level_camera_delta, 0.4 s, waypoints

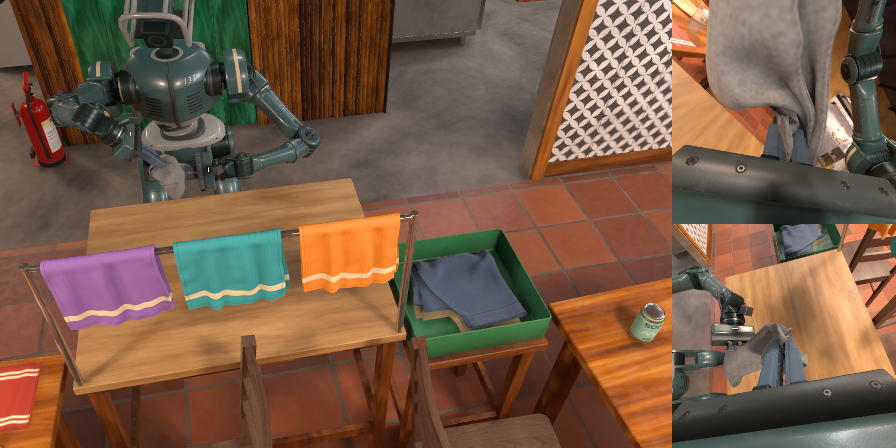R -446 1026 1299, 67 73 13, 21 -1 -98, 5. L -468 1199 1450, -97 0 -23, -18 -62 76, 4. Base. Camera 2242, 1 69 72, 100 -1 0

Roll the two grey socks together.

R503519489501500498495 L500495500466500493499 B500500500
